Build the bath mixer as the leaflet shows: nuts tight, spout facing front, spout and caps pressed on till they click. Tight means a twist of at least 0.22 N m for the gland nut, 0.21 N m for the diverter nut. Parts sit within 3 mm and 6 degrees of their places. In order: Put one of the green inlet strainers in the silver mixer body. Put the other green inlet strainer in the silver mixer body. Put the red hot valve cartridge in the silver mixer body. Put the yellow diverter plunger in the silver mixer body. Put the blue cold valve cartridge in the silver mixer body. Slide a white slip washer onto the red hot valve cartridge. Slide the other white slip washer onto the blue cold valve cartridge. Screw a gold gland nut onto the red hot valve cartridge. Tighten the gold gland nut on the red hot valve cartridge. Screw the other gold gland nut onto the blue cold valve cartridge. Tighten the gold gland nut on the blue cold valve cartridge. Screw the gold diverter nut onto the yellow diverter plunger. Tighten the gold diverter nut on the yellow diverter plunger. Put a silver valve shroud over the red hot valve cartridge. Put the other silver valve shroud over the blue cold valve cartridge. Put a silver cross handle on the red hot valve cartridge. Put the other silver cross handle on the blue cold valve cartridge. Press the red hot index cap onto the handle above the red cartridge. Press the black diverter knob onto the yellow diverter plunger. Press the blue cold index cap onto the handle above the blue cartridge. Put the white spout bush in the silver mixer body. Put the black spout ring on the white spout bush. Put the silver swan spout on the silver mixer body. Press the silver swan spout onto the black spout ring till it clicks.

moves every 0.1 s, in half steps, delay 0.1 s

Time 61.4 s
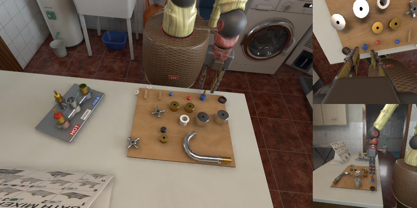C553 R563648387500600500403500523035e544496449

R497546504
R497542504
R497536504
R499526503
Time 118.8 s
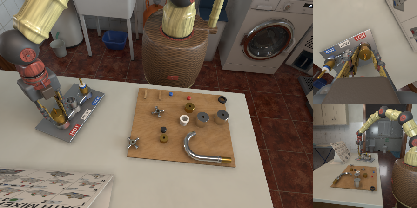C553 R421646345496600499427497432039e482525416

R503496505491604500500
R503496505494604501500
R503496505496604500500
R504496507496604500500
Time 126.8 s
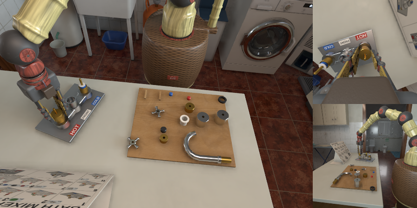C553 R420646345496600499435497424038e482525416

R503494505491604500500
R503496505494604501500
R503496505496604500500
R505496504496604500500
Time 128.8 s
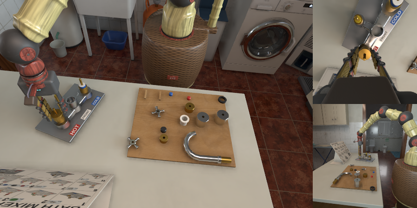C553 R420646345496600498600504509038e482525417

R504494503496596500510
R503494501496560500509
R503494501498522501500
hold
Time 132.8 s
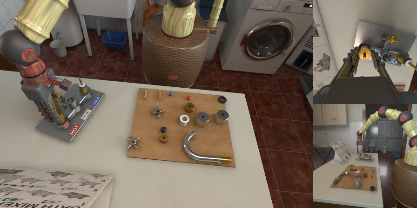C553 R421646345496600499517501599038e482525416

R502496504493596499500
R502494504491592500500
R502494504494570501500
R502496504496546502500
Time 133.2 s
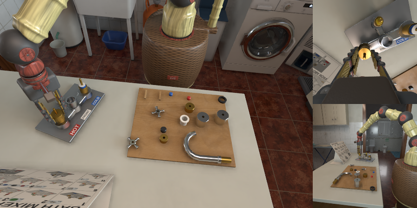C553 R420646345497600498575504566038e482525417

R503496501500500500500
hold
hold
hold
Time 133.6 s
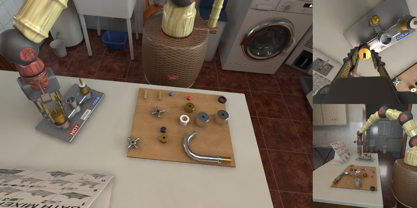C553 R420646345497600498578504562038e482525417

hold
hold
R504496503500506500500
R504496503500514500500
R504496503498514501500
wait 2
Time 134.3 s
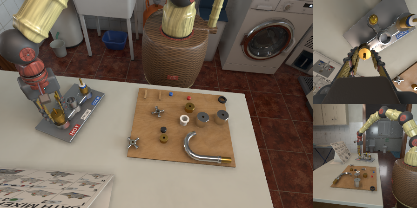C553 R420646345496600499582504558038e482525417

R504496503498502501511
hold
hold
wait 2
R501496502500502500500
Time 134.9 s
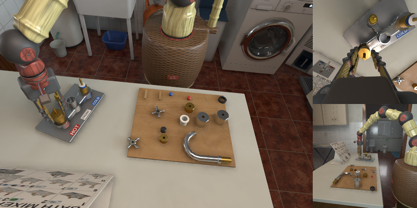C553 R421646345496600499582504557043e482525417

hold
hold
hold
hold
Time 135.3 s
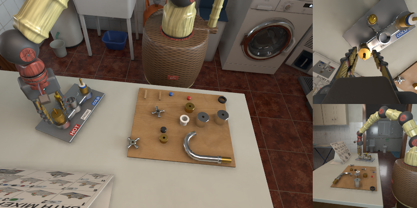C553 R420646345497600499583504556049e482525416

R504480503
R505462502
R516436505
R531426510
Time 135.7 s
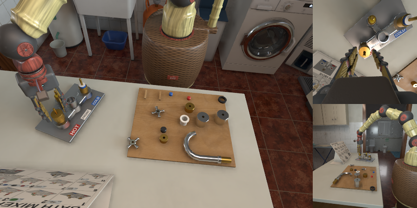C553 R421641345496600499583504556049e483523417

R551436513
R566462516500494500500
R564484513502466499500
R559496511502438499500
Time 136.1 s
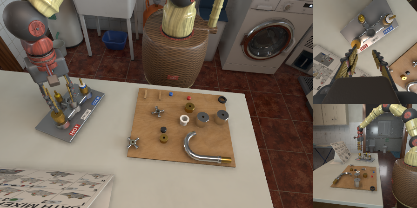C553 R432630348496600498580505560049e491514423

R575508516502432499500
R604512523502436499500
R625512527502436499500
R629512527502434499500
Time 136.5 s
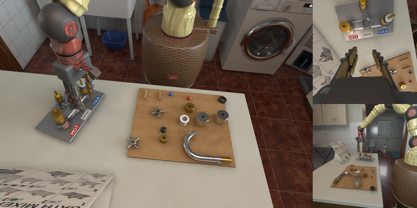C553 R447632351497600498546503589049e500508427

R629516527502432499500
R629518527504432498500
R629516527504432498500
R631516526504432498500
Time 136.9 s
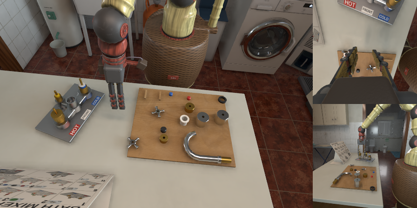C553 R479637357498600498491502600049e513503433

R631516526502432499500
R630516529501432497500
R630516529503432496500
R629516527504432498500
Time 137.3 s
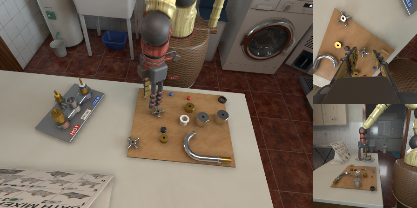C553 R507641363498600498443500582049e524500438

R628516525504434498500
R623516524503436496500
R608514523503440496500
R588512520501448497500
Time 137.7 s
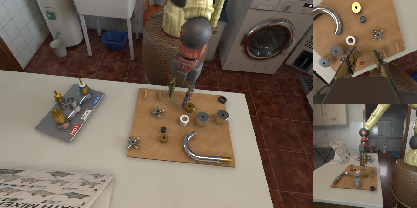C553 R534645369498600500410498544049e534499440

R561516512500466496500
R539522508500482496500
R518524504501494497500
R505518502
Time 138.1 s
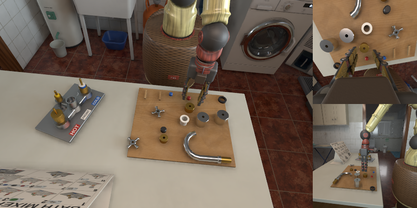C553 R546650372499600500403499523049e539500439

R499510503
hold
hold
R498496501
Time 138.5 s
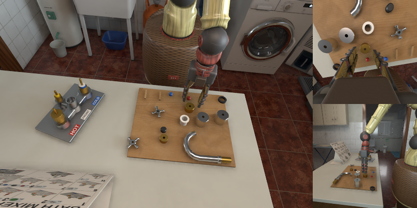C553 R547652372499600501403499523049e540501437

hold
hold
R496498502
R496498500
hold
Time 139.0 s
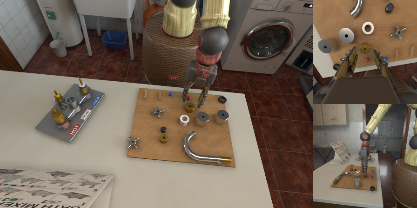C553 R546652372499600500403499523049e540501437

hold
hold
R496510502499500498500
R496526502
R496536502
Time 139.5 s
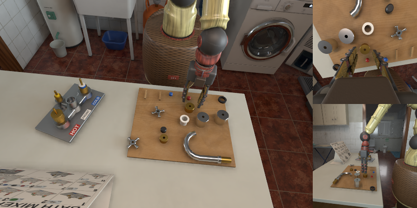C553 R546653371500600500403500523049e540502436

R498534501
R499530503
R499520503499500498500
R499508503
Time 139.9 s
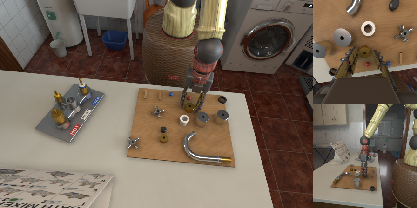C553 R546661371500600500403500523049e540506430

hold
hold
R498498501500500500478
hold
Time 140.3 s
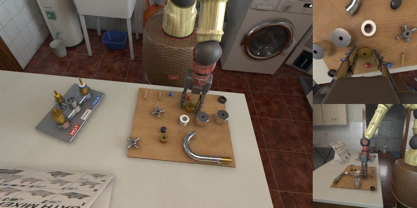C553 R546662371501600500403501523049e540507429

hold
hold
hold
hold
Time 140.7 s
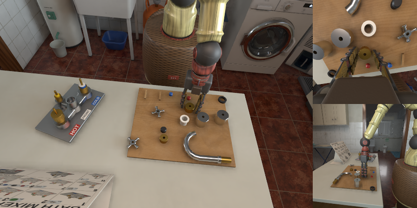C553 R546663371501600500403500523046e540507429

hold
hold
hold
hold
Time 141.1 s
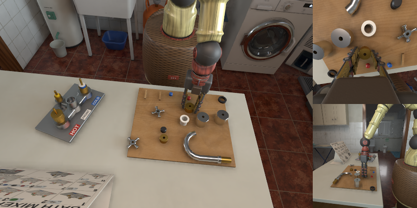C553 R546663371501600500403500523038e540507429

hold
hold
R496482502
R490464503500498500500
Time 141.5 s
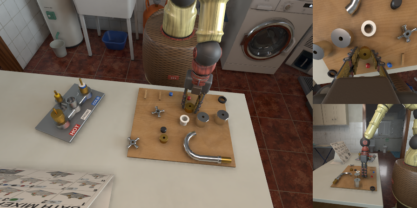C553 R546663371501600500403500523038e540507429

R471452505500494500500
R452452508500484500500
R434460509500464500500
R421470507500444500500
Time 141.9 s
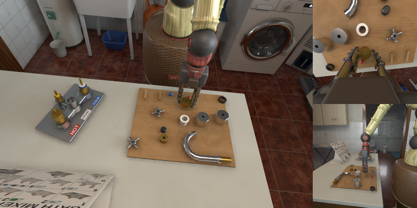C553 R539653372501600500401501514038e537502435

R399470512501432502500
R380466514501426502500
R372462516501424502500
R369462515499424503500
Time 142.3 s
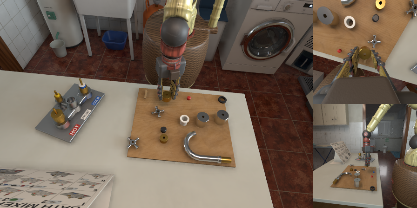C553 R516647374502600501407502463038e529499441

R369462515500424504500
R369464515500422504500
R369464515499422503500
R370464517501424502500
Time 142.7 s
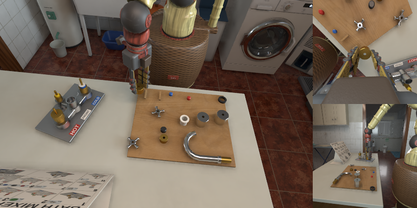C553 R488639377501600500443501418038e520498445

R371462514500424504500
R371462514500424504500
R373462513499424503500
R377464513501426502500
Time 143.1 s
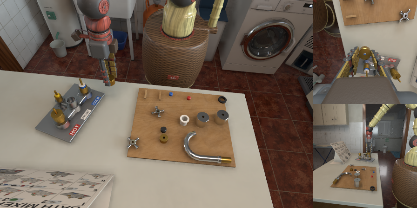C553 R460631379500600500496500400038e511498445

R390468512501434502500
R408472512499444503500
R437482510499460503500
R462490505499474503500
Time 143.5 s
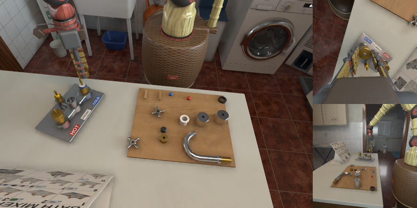C553 R437626381500600500541500409038e501500444

R483504502501486502500
R494510501
R498508501
R501500502
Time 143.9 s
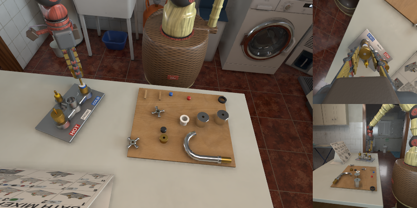C553 R434627382500600500549500413038e497502443

hold
hold
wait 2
R504496503
R505496502
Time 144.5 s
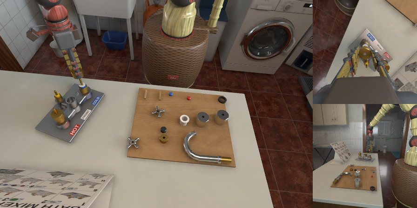C553 R433627382500600500548500412038e497502443

R505496502
hold
hold
R501506502
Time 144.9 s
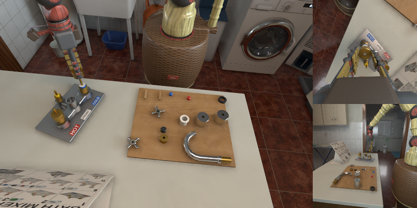C553 R434627382500600500548500412038e497502443

R501516502
R501526502
R501530502
R502524504
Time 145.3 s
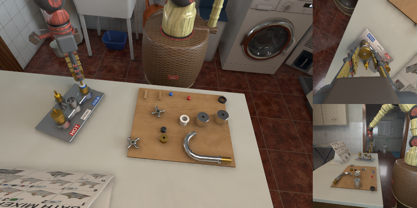C553 R434630382500600500548500412038e496503442

R502512504
R504502503
hold
hold
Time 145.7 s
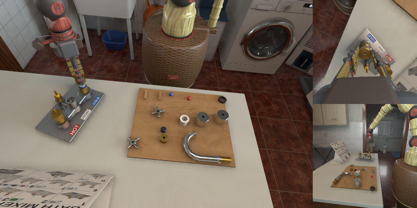C553 R434636382500600500548500412038e495505441

hold
R501498502
R501500502
R501502502
R503504501
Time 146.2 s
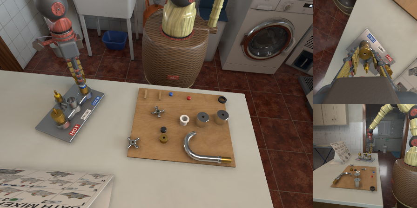C553 R434636382500600500548500412038e494505440

R503506501
R504506503
R502506504
R502506504
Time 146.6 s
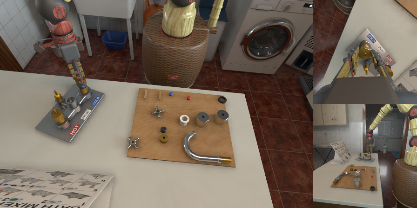C553 R434638382500600500548500412038e494506440

R501506502
R501506502
R503506501
R503506501
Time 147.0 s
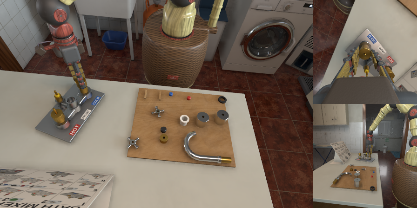C553 R434641382500600500548500412038e493507439

R501504502
R501504502
R502506504
R504508503
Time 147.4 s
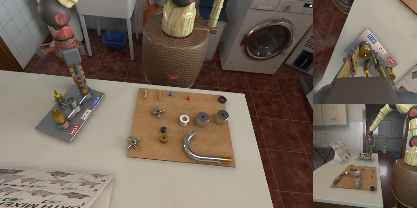C553 R434642382500600500548500412038e492507438

R504512503
R501496502500500500500
hold
R503496501
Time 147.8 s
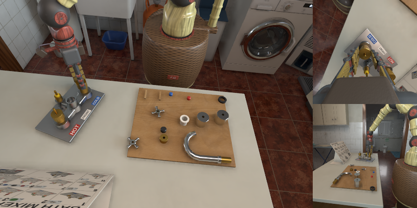C553 R434642382500600500548500412038e492508438

hold
hold
hold
hold
R502494504
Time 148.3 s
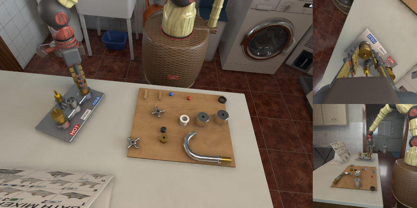C553 R434643381500600500548500412038e492507438

R502492504
R504490503
R504492503500500504500
R504496503
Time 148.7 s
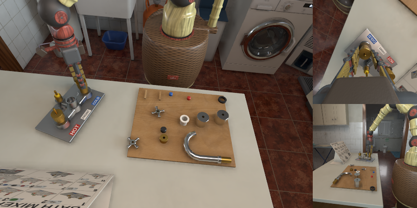C553 R434642382499600500548500412038e493507439

R504502503
R501508502
R501510502
R501510502
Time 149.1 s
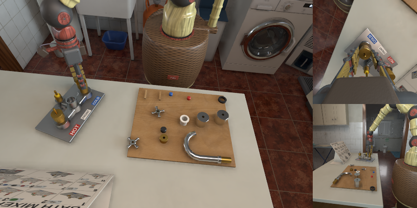C553 R434643382498600500548501413038e493507438

R501506502
R502502504
hold
hold
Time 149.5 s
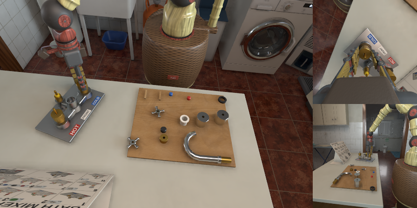C553 R434644382498600500548501412038e492508438

R502504504
R502506504498508501500
R502506504498546501500
R502506504498586501500
R502506504497606499500
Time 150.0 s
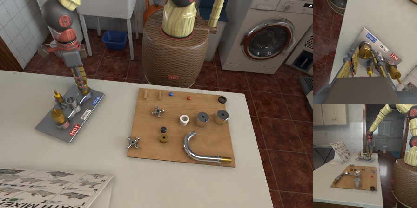C553 R434644382498600500527501404038e492508438

R502506504496612500500
R502506504496612500500
R502506504496612500500
R502506504496612500500
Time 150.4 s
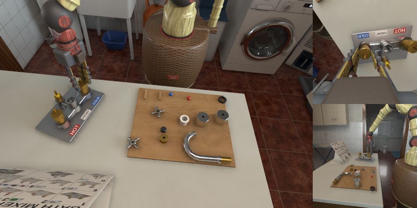C553 R434644382498600500457499410038e492508437

R502506504496612502500
R502506504496612502500
R502506504496610502500
R502506504496610502500
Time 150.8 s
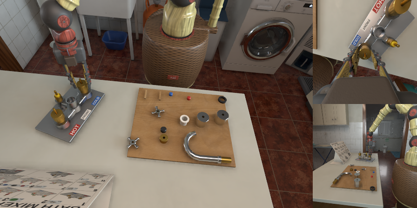C553 R434645382499600500402499481038e492508437

R502504504496612502500
R502504504496612502500
R502504504498612501500
R502504504498612501500
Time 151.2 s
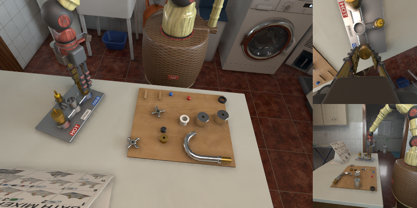C553 R434645382498600499419499559038e492508438

R502504504498612501500
R502504504498610501500
R502504504496610500500
R502504504496612500500
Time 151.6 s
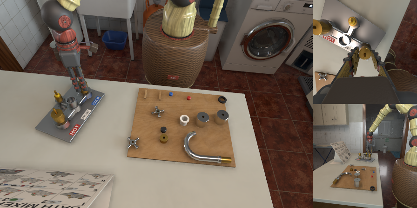C553 R434645382498600500489499599038e492508437

R502504504496612500500
R502504504496612502500
R502504504496612502500
R502504504496610500500
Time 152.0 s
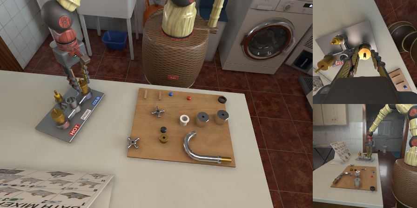C553 R434645382498600500566501575038e492508437

R502502504496610500500
R502502504496612502500
R502502504496612502500
R502502504496612502500
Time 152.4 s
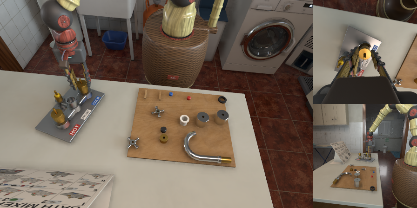C553 R434645382499600500600501502038e492509438

R502504504498604501510
R502502504498566501509
hold
R502502504501504502500
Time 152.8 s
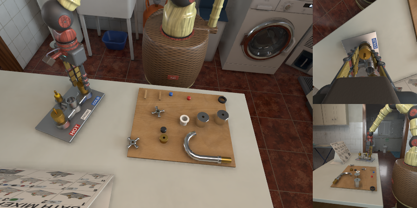C553 R434645382498600499584501446038e492508438

hold
hold
R503494501500494500500
R504496503500458500500
